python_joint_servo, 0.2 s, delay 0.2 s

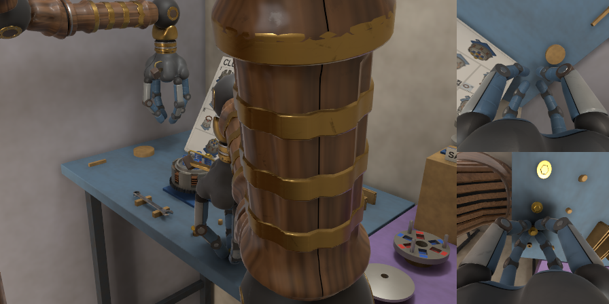R joints 8 9 -63 101 8 -106 91, 403 123 841, -1 -1 -100, 82 -57 0, 19, tips 0 -18 179, 19 0 178, 0 20 178, -19 0 179. L joints 78 55 -82 79 54 -90 -5, 614 642 933, 0 0 -100, -100 6 0, 26, tips 0 23 179, 23 0 179, 0 -23 179, -23 0 179. Torso joints 516. Base. Camera -71 -396 1307, 62 70 -36, 75 -66 1
right.servo_j([0.143, 0.156, -1.100, 1.770, 0.145, -1.844, 1.593])
right.gripper.move(0.019)
right.move_thumb(0.000, -0.018, 0.179)
right.move_index(0.019, 0.000, 0.178)
right.move_middle(0.000, 0.020, 0.178)
right.move_ring(-0.019, 0.000, 0.179)
left.servo_j([1.357, 0.956, -1.423, 1.377, 0.934, -1.575, -0.084])
left.gripper.move(0.026)
left.move_thumb(0.000, 0.023, 0.179)
left.move_index(0.023, 0.000, 0.179)
left.move_middle(0.000, -0.023, 0.179)
left.move_ring(-0.023, 0.000, 0.179)
torso.move(0.516)
base.move(0.000, 0.000, 0.000)

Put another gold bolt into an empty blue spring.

right.servo_j([0.137, 0.162, -1.095, 1.791, 0.152, -1.868, 1.599])
right.gripper.move(0.017)
right.move_thumb(0.000, -0.017, 0.178)
right.move_index(0.018, 0.000, 0.178)
right.move_ring(-0.018, 0.000, 0.179)
left.gripper.move(0.027)
left.move_thumb(0.000, 0.022, 0.179)
